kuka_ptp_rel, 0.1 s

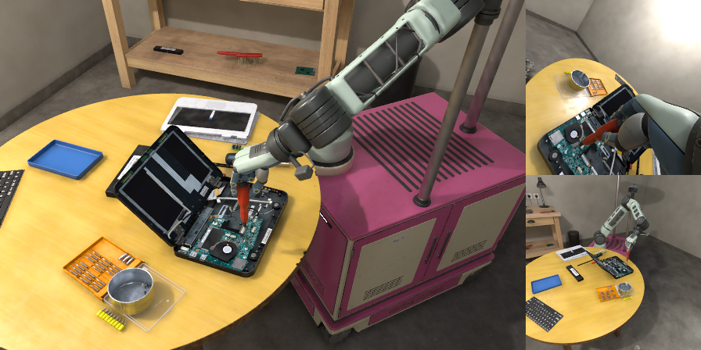R joints 67 -35 96 105 -6 53 66, 683 291 944, 6 -10 -99, 87 -49 10, 3, tips 14 33 104, 16 62 108, 5 34 54, -8 32 49, -18 32 45. Camera 917 862 1523, -32 -68 -66, -91 42 0

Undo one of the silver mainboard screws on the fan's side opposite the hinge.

PTP_REL {A1 -1.12, A2 1.61, A3 -0.22, A4 1.28, A5 -1.17, A6 -2.84, A7 -2.02}
GRIP(0.0)
